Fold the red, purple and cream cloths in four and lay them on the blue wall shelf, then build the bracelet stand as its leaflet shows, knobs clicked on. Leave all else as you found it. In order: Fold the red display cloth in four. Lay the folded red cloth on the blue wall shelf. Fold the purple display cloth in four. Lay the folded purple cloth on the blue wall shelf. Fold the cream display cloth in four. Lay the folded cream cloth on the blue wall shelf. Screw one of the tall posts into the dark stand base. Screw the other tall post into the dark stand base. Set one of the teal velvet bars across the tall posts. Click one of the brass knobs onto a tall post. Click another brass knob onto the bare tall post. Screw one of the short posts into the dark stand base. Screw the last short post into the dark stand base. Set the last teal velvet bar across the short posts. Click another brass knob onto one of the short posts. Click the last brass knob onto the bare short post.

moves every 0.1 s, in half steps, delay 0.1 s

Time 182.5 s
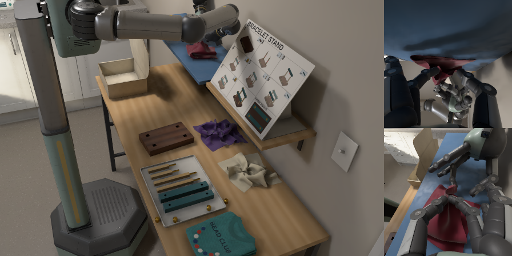C538 R516677655450555567580500560000t500491645i523578645m500506648r477578645e500620548 L516684673508560421599500510034t500527645i523403634m500475647r477397629e434614704

L495500487496502499500i500496497
L495500487497502500500
L497498489497504500500
L497498489i500496496
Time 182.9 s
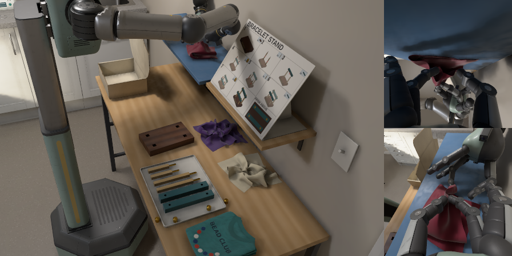C538 R516677655450555567580500560000t500491645i523578645m500506648r477578645e500620548 L516684671507558419600500509034t500527645i523402633m500475647r477397629e434615703

L495498490
L494498489i500496497
L495498490i500498498
L494498492i500497497
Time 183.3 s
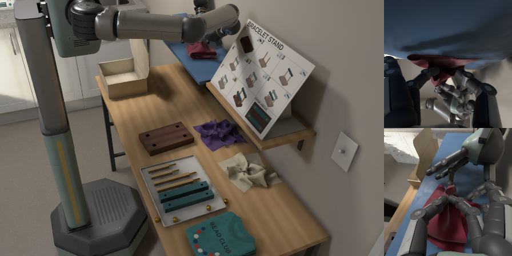C538 R516677655450555567580500560000t500491645i523578645m500506648r477578645e500620548 L516684669506557418600500507034t500527645i523400632m500475647r477397629e435615702

L496498493
hold
L496498496
hold
